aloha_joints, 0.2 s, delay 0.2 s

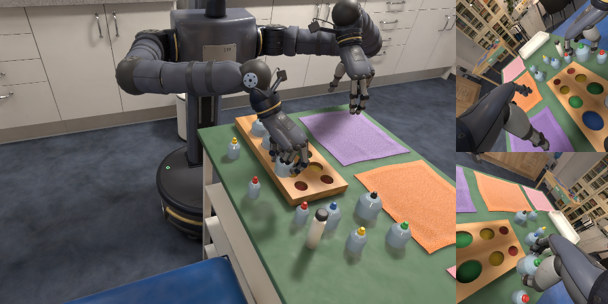R joints 99 17 -83 72 83 -66 20, 650 12 110, 0 0 -100, 80 60 0, 37, tips 15 19 124, 24 70 125, 6 71 125, -10 43 56, -22 42 51. L joints 100 54 -66 110 76 -97 52, 523 233 188, 0 0 -100, -100 0 0, 96, tips 15 12 123, 23 -106 124, 6 -106 125, -10 -40 66, -21 -39 60. Torso joints 451. Base. Camera 1148 -320 600, -73 27 -63, 30 95 5
[1.747, 0.938, -1.154, 1.924, 1.325, -1.690, 0.915, 1.00, 0.015, 0.012, 0.123, 0.023, -0.106, 0.124, 0.006, -0.106, 0.125, -0.010, -0.040, 0.066, -0.021, -0.039, 0.060, 1.723, 0.296, -1.454, 1.254, 1.442, -1.158, 0.351, 0.39, 0.015, 0.019, 0.124, 0.024, 0.070, 0.125, 0.006, 0.071, 0.125, -0.010, 0.043, 0.056, -0.022, 0.042, 0.051, 0.451, 0.000, 0.000, 0.000]

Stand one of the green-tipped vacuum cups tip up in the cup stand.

[1.747, 0.938, -1.154, 1.924, 1.325, -1.690, 0.915, 1.00, 0.015, 0.012, 0.123, 0.023, -0.106, 0.124, 0.006, -0.106, 0.125, -0.010, -0.040, 0.066, -0.021, -0.039, 0.059, 1.723, 0.319, -1.434, 1.482, 1.422, -1.181, 0.465, 0.23, 0.016, 0.033, 0.122, 0.023, 0.064, 0.124, 0.006, 0.064, 0.124, -0.010, 0.042, 0.056, -0.021, 0.041, 0.052, 0.451, 0.000, 0.000, 0.000]
